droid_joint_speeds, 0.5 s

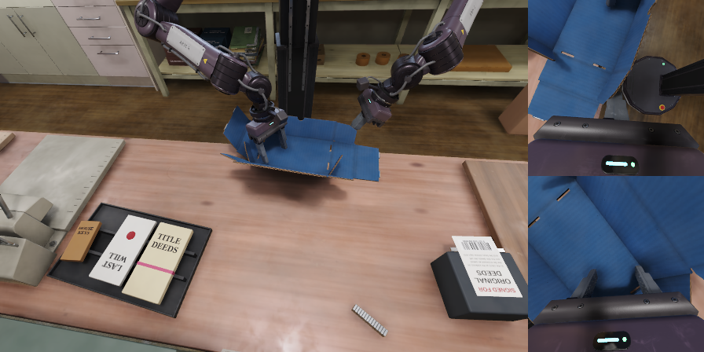R joints 18 42 -53 105 -54 -47 70, 387 -116 817, 22 19 -96, 65 -76 0, 70. L joints 10 49 -41 107 -62 -21 21, 335 126 836, 0 -47 -88, -100 0 0, 0. Torso joints 832. Base. Camera 908 -124 1390, -60 -4 -80, 3 100 -7

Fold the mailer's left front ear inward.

[0.00, 0.00, 0.00, 0.01, 0.00, 0.00, 0.00, 0.37, 0.36, -0.34, -0.14, -0.23, -0.27, -0.08, 0.03, 1.00, 0.000, 0.000, 0.000, 0.000]
